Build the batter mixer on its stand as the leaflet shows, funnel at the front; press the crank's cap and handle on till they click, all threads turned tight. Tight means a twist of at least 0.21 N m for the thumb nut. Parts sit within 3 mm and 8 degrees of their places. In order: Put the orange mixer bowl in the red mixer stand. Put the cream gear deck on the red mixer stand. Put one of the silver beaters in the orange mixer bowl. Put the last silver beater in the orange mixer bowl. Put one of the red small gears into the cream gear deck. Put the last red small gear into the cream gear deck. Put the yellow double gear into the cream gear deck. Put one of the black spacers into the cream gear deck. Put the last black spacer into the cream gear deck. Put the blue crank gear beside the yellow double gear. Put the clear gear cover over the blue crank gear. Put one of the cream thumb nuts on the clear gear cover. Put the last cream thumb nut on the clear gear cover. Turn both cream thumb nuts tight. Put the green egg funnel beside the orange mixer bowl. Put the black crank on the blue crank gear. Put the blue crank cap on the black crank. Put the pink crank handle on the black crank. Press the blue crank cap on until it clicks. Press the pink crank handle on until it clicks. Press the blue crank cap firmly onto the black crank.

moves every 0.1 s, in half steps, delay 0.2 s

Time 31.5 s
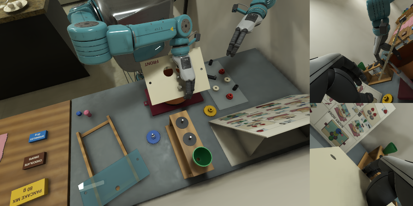C560 R516616338491600499528502404074t516513625i522604625m504601626e449552329 L562597362472586458548550572027t515474624i521432625m504432625e593557468

R500452500t499478497i500502499
R501462502t499490498i499499500m501501500
R500474500t499497499m501499500
R500486500m500498500
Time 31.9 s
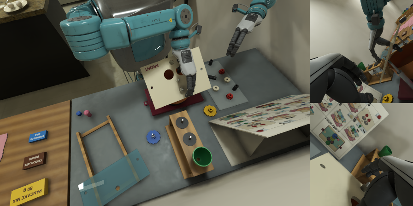C560 R516607337492600500528502404096t515486622i521606624m504608625e447548329 L562597362472586458548550572027t515474624i521432625m504432625e593557468

Rt500499499
hold
hold
Rt500499500
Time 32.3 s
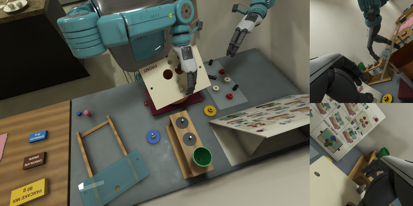C560 R516606337492600500528502404096t515488622i521606624m504606625e447547329 L562597362472586458548550572027t515474624i521432625m504432625e593557468

Rt500499500
hold
Rt500501500
Rt500501500
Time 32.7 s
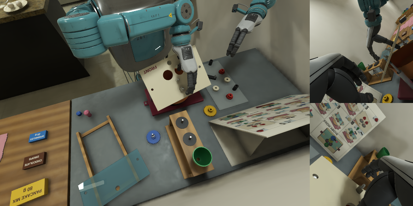C560 R516606337492600500528502404096t515488623i521606624m504606625e447547329 L562597362472586458548550572027t515474624i521432625m504432625e593557468

Rt500501500
hold
hold
Rt500499499
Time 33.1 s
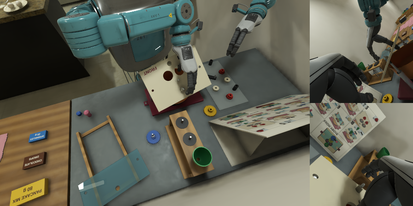C560 R516606337492600500528502404096t515491623i521606624m504606625e447547329 L562597362472586458548550572027t515474624i521432625m504432625e593557468

hold
Rt500500499
Rt500501500
hold
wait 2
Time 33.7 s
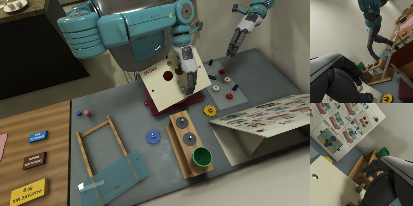C560 R516606337492600500528502404096t516495623i521606624m504606625e447547329 L562597362472586458548550572027t515474624i521432625m504432625e593557468

hold
hold
hold
hold
hold
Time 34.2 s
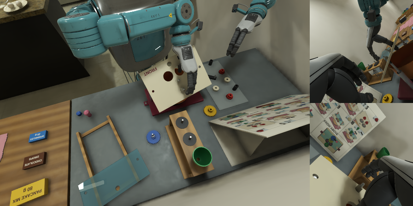C560 R516606337492600500528502404095t516495624i521606624m504606625e447547329 L562597362472586458548550572027t515474624i521432625m504432625e593557468

Rt501498500
hold
hold
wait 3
Rt499498499
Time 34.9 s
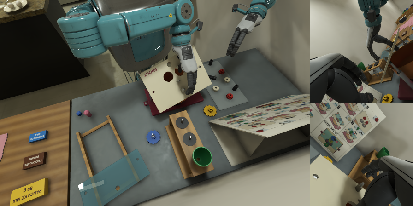C560 R516606337492600500528502404096t517495624i521606624m504606625e447547329 L562597362472586458548550572027t515474624i521432625m504432625e593557468

hold
hold
Rt499498500
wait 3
Rt499498499
hold
